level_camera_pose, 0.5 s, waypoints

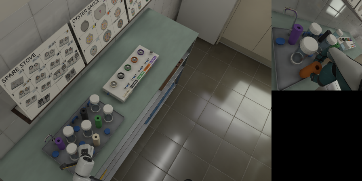R -178 1369 384, 0 100 0, -17 0 99, 31, tips 15 25 124, 24 72 125, 6 72 124, -10 40 63, -21 39 56. Base. Camera 1485, 6 86 51, 100 -8 0
R456842346500600500483500599031t500500500i500500500m500500500r500500500l500500500 B500500500

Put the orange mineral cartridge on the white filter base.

R468832355500600500483500599017t501513497i499490498m500491498r500500495l500501498
